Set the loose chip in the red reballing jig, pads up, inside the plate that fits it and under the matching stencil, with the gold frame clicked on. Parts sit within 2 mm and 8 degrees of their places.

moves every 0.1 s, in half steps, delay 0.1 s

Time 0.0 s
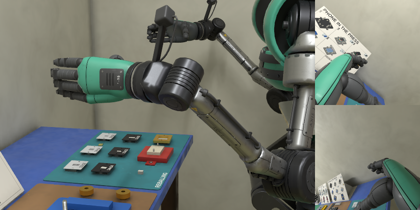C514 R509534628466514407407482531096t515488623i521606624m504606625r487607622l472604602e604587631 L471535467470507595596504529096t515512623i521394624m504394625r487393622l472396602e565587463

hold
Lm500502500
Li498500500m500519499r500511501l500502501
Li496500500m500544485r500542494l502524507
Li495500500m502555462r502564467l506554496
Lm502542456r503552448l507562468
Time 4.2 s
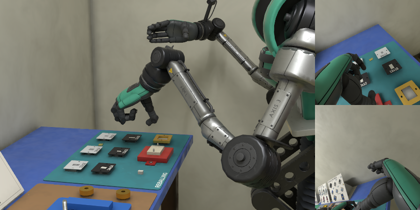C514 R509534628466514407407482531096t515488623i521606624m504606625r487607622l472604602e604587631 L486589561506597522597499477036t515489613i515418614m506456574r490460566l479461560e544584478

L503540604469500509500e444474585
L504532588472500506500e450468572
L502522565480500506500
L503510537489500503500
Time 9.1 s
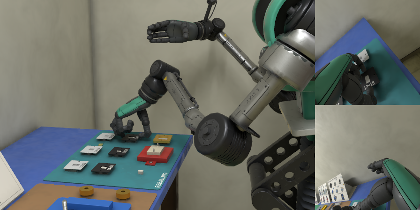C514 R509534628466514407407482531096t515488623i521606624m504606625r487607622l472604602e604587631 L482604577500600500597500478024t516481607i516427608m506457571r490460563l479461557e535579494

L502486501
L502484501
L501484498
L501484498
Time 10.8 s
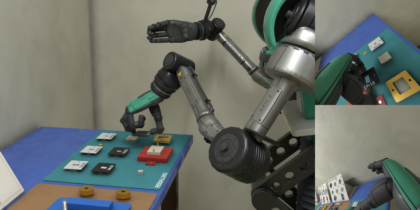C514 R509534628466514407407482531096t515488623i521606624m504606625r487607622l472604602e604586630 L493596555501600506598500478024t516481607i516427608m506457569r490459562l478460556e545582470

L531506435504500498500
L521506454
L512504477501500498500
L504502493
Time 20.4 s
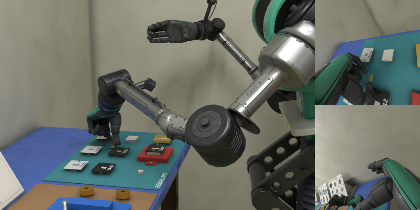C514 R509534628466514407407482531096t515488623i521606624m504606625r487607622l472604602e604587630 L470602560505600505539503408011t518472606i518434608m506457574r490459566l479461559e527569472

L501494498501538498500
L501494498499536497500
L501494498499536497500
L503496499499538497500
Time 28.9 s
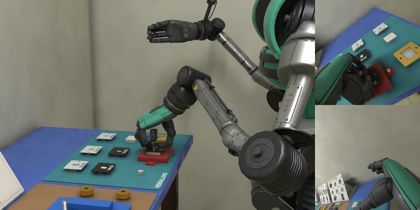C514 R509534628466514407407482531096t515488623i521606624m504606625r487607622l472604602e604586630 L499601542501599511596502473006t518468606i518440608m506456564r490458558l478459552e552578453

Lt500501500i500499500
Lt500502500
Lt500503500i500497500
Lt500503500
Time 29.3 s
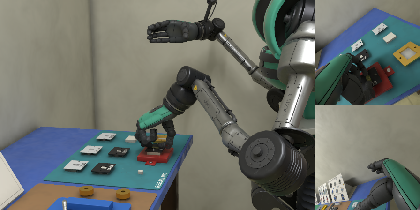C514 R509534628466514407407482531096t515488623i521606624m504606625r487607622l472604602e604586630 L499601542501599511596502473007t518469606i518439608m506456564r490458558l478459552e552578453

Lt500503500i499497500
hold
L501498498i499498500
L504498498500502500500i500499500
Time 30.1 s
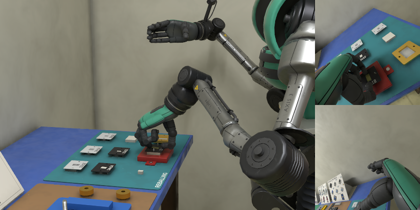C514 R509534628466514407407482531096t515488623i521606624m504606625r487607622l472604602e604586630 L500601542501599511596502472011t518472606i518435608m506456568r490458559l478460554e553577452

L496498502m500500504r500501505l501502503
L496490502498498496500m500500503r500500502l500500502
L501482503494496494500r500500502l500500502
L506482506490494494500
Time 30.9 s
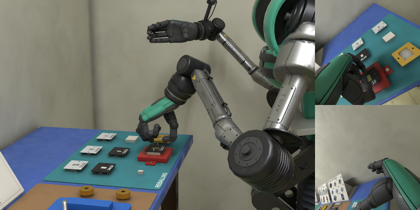C514 R509534628466514407407482531096t515488623i521606624m504606625r487607622l472604602e604586630 L501597543506600504597495476010t517471606i518435608m506457574r490459566l479461559e548579459

L476494492t500503500i500497500
L450490483497498501500t499509501i499492500
L423490473493498503500t498511502i498487501
L405494467494498506500t497513506i498486506
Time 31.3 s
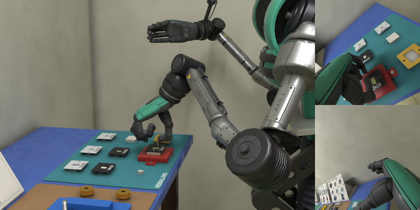C514 R509534628466514407407482531096t515488623i521606624m504606625r487607622l472604602e604586630 L494596540506600502597495477018t517477607i517429608m506457574r490459566l478461559e545577459

L397498461494498506500t498510505e465476495
L397500461494498506500e466476498
L396500463493498507500e469478504
L401504466493498507500e470480510
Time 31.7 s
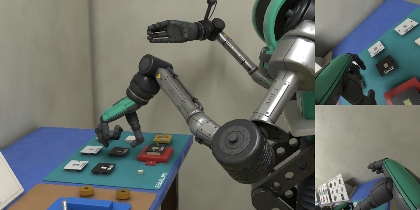C514 R509534628466514407407482531096t515488623i521606624m504606625r487607622l472604602e604587631 L475596533503600498598497478036t514488612i515417614m506457574r490459566l478461559e539573459

L418512470494498506500t501500500
L438516478
L467510489
L489502495
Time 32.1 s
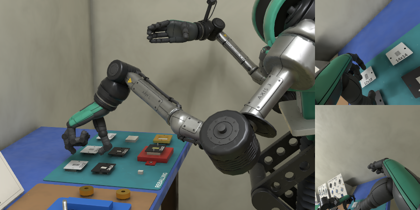C514 R509534628466514407407482531096t515488623i521606624m504606625r487607622l472604602e604587630 L455598526500600493598499479036t515488612i515417614m506457574r490459566l478461559e534570461

hold
L502500501499500502500
hold
hold
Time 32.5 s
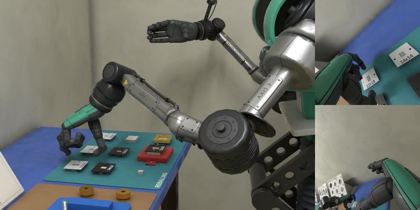C514 R509534628466514407407482531096t515488623i521606624m504606625r487607622l472604602e604587630 L455598526499600493598500479036t515488612i515417614m506457574r490459566l478461559e534570461

L488514493
L478528486
L481532488
L490528494
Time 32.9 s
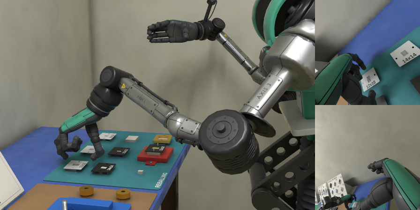C514 R509534628466514407407482531096t515488623i521606624m504606625r487607622l472604602e604587630 L452602525499600493598499479036t515488612i515417614m506457574r490459566l478461559e534570461

L498516496
hold
hold
L500502500500502500500
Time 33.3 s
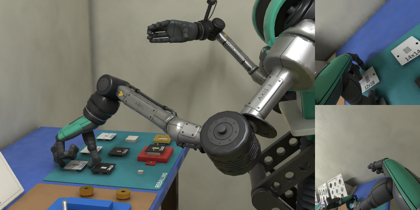C514 R509534628466514407407482531096t515488623i521606624m504606625r487607622l472604602e604587630 L451605524499600493598500479037t515488612i515417614m506457574r490459566l478461559e535571461

hold
L500502500500500500500i500501499
hold
Li499501500
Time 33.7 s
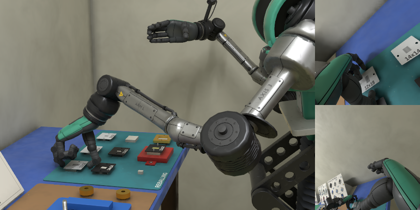C514 R509534628466514407407482531096t515488623i521606624m504606625r487607622l472604602e604587630 L451605524498600493598500479036t515488612i515418613m506457574r490459566l478461559e535571461

hold
Lt500497496i500503496
Lt501492495i502508495
Lt500495499i500501500
Lt500498499i500501499m500500498r500500498l500500499
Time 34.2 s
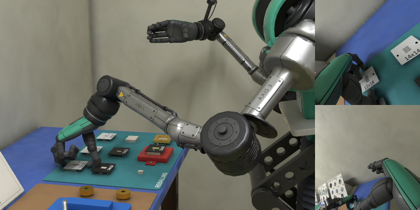C514 R509534628466514407407482531096t515488623i521606624m504606625r487607622l472604602e604587630 L451605524499600493598500479028t516484608i516423609m506457574r490459566l478461559e535571461

Lt500500498i500499498m499500500r500501500l500500501
Lt501495497i501503497
Lt501498499i501503499m500500501r500500501
Lt501496500i501505500
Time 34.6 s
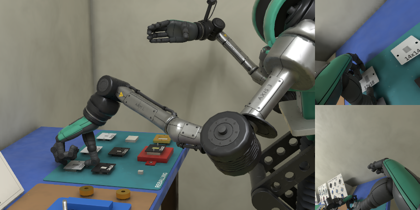C514 R509534628466514407407482531096t515488623i521606624m504606625r487607622l472604602e604587630 L451605524499600493598500479025t516481607i516424608m506457574r490460566l478461560e535571461

Lt500499500i500501500l501500500
Li500501499m500500499r500500499l501500498
Lt500500499i500501499m500500497r500500497
Lt500500499i500502499l500500497
L500496500m500500497r500500497
L500490500t500499500i500501500r500499498l500499498
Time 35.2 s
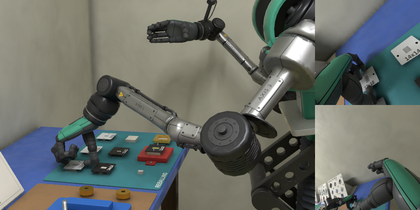C514 R509534628466514407407482531096t515488623i521606624m504606625r487607622l472604602e604587630 L451605524499600493598500479023t516480606i517426607m506457571r490460563l479461557e535571461

L500486500t500498500i500502500m500500498
L500484500
L500482500
L500482500
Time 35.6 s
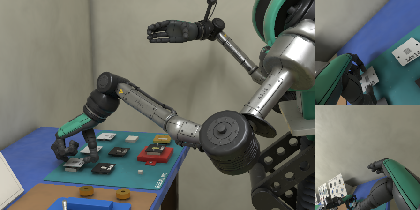C514 R509534628466514407407482531096t515488623i521606624m504606625r487607622l472604602e604587630 L451602524498600493598500479023t516480606i516427607m506457569r490459562l479460556e534570461

L501486498
L501492498
L500496500
hold
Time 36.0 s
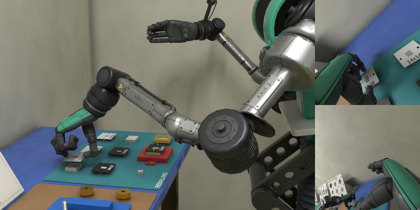C514 R509534628466514407407482531096t515488623i521606624m504606625r487607622l472604602e604587630 L451600524498600493598500479023t516480606i516427607m506457569r490459562l479460556e533569461

hold
L519492507
L542484517
L563482523500502500500
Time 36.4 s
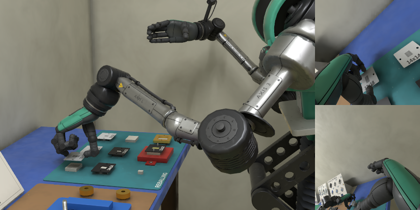C514 R509534628466514407407482531096t515488623i521606624m504606625r487607622l472604602e604587630 L454598525498600493598500479023t516480606i516427607m506457569r490459562l479460556e534570460

L578486530498502499500
L588494534498502499500
L591498536498502499500
L593500537498504499500e518514497
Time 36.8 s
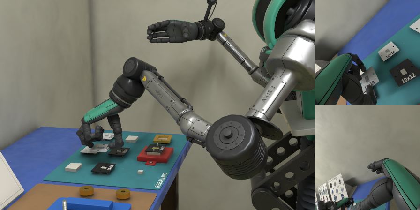C514 R509534628466514407407482531096t515488623i521606624m504606625r487607622l472604602e604587630 L471596532498600493597500477023t516480606i516427607m506457569r490459562l479460556e539573459

L593500537
L589502535
L585504534498502499500
L570506527
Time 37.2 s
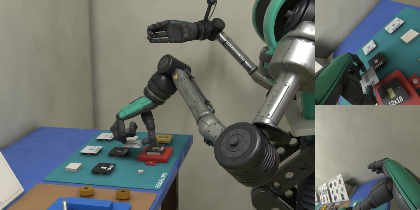C514 R509534628466514407407482531096t515488623i521606624m504606625r487607622l472604602e604587631 L490596539498600493597500476023t516480606i516427607m506457569r490459562l479460556e543577460

L551506520
L527504510
hold
hold
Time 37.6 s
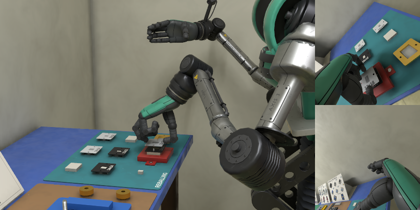C514 R509534628466514407407482531096t515488623i521606624m504606625r487607622l472604602e604587631 L499597543498600492597500475023t516480606i516427607m506457569r490459562l479460556e545579462

hold
L500504500
L500508500498498499500
L500510500
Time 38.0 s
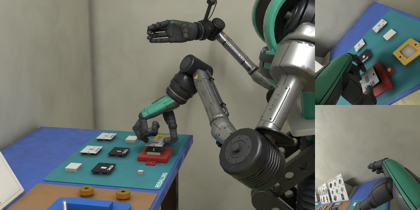C514 R509534628466514407407482531096t515488623i521606624m504606625r487607622l472604602e604587631 L499598542498600492597500475023t516480606i516427607m506457569r490459562l479460556e545579462

L500510500
L500510500
L500508500
L500506500
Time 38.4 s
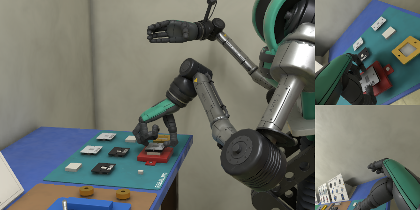C514 R509534628466514407407482531096t515488623i521606624m504606625r487607622l472604602e604587631 L499600543499600491597499476023t516480606i516427607m506457569r490459562l479460556e546579462

hold
hold
hold
Lt500499500i500501500
Lt500501500i500501500
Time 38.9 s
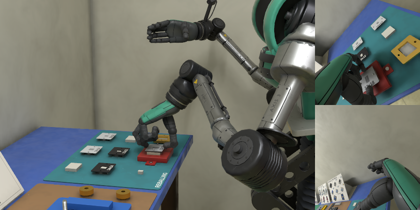C514 R509534628466514407407482531096t515488623i521606624m504606625r487607622l472604602e604587631 L499601543499600491597499476023t516480606i516427607m506457569r490459562l479460556e546579462

Li500499500
Lt500502500i500498500
Lt498503500i499497500
Lt499504501i499496500m500500502r500500502l500500501
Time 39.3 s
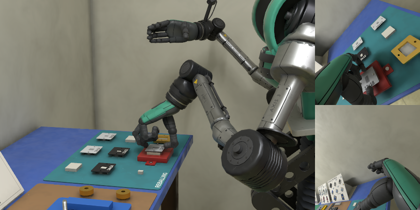C514 R509534628466514407407482531096t515488623i521606624m504606625r487607622l472604602e604587631 L499601543499600491597499476026t516482606i516425608m506457569r490459562l479460556e546579462

Lm500500503l500500502
Lt501502500i500498500m500500504l500501503
Lm500500503r500500502
hold
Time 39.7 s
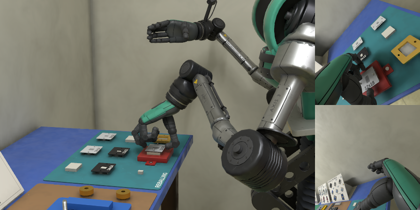C514 R509534628466514407407482531096t515488623i521606624m504606625r487607622l472604602e604587631 L499601543499600491597499476030t516484607i516422608m506457573r490459564l479461559e546579462

L500494500m500500501r500500502
L500484500r500501501
L502476501503500499500
L501476506511500497500
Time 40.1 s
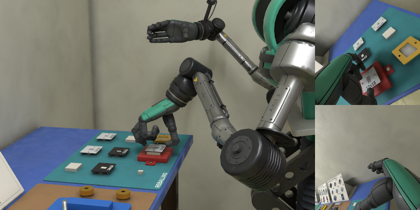C514 R509534628466514407407482531096t515488623i521606624m504606625r487607622l472604602e604587631 L499599543499600492597499476030t516484607i516422608m506457574r490460566l478461559e545579462

L502476508518498497500
L503474511524498496500e506498490
L504474512522498495500
L501478510519498496500
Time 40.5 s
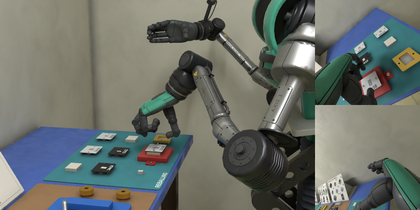C514 R509534628466514407407482531096t515488623i521606624m504606625r487607622l472604602e604587631 L500593545502600507597500477030t516484607i516422608m506457574r490460566l479461559e546579461

L501486506514498497500
hold
hold
L500500500
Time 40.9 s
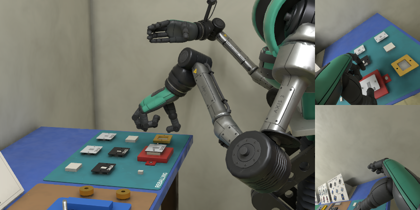C514 R509534628466514407407482531096t515488623i521606624m504606625r487607622l472604602e604587631 L500591546503599513598500478030t516485607i516422608m506457574r490460566l479461559e547580460

hold
Lt500501501i499499502
Lt501504508i498493510
Lt502513515i498483516
Lt499522515i500479514
Lt499522508i501485506
Li502494501
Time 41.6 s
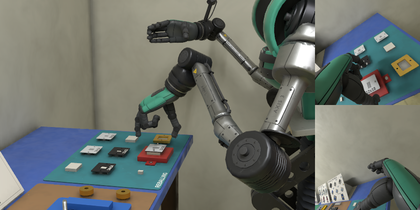C514 R509534628466514407407482531096t515488623i521606624m504606625r487607622l472604602e604587631 L500591546503599513598500478063t516506624i514399625m506457574r490460566l479461559e547580461

Lt499505499i501496499
Lt499503499
hold
Lt500495501i500505501
L501500506504500500500t500487502i500512502
